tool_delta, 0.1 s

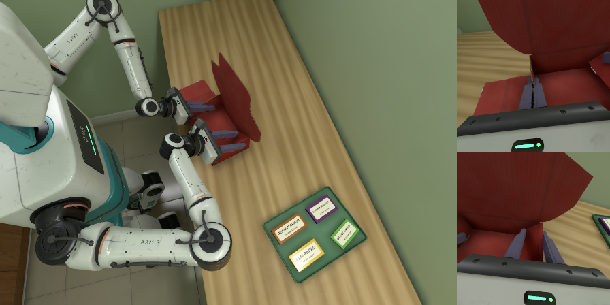R 6 760 399, 73 58 38, 46 0 -89, 43. L -101 797 572, 74 55 39, 47 0 -88, 2. Base. Camera 1685, -3 91 42, 100 3 0

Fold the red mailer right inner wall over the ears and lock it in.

R484503512500499500499 L500501500500500500498 B500500500
